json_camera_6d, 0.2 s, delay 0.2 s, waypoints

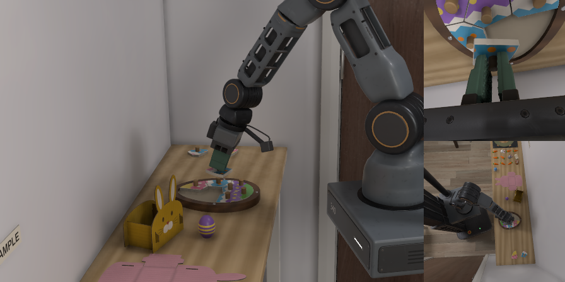R 17 53 1722, -29 87 39, -26 32 -91, 11. Base. Camera 690, -3 -95 -32
{"arm": {"position": [0.017, 0.053, 1.722], "rotation": [0.920, 0.367, -0.135, -0.263, 0.322, -0.910], "gripper": 0.011}, "base": [0.000, 0.000, 0.000]}

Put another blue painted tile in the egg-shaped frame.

{"arm": {"position": [-0.013, 0.104, 1.683], "rotation": [0.950, 0.264, 0.165, 0.076, 0.317, -0.945], "gripper": 0.000}, "base": [0.000, 0.000, 0.000]}
